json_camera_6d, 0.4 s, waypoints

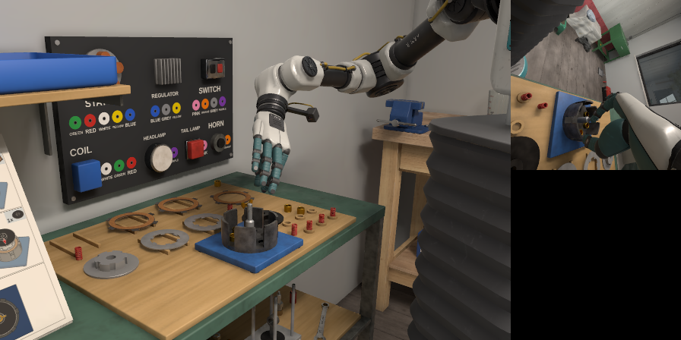R 10 24 923, -40 91 10, 30 23 -92, 60, tips 20 27 124, 21 66 125, 4 139 114, -16 134 108, -35 118 91. Base. Camera 405, 1 -96 -27
{"arm": {"position": [0.010, 0.024, 0.923], "rotation": [0.866, 0.339, 0.367, 0.301, 0.232, -0.925], "gripper": 0.060, "thumb": [0.020, 0.027, 0.124], "index": [0.021, 0.066, 0.125], "middle": [0.004, 0.139, 0.114], "ring": [-0.016, 0.134, 0.108], "little": [-0.035, 0.118, 0.091]}, "base": [0.000, 0.000, 0.000]}

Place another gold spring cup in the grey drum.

{"arm": {"position": [0.057, 0.044, 1.003], "rotation": [0.989, -0.049, 0.138, 0.146, 0.249, -0.957], "gripper": 0.061, "thumb": [0.020, 0.027, 0.124], "index": [0.021, 0.065, 0.126], "middle": [0.004, 0.139, 0.114], "ring": [-0.016, 0.134, 0.108], "little": [-0.034, 0.118, 0.091]}, "base": [0.000, 0.000, 0.000]}
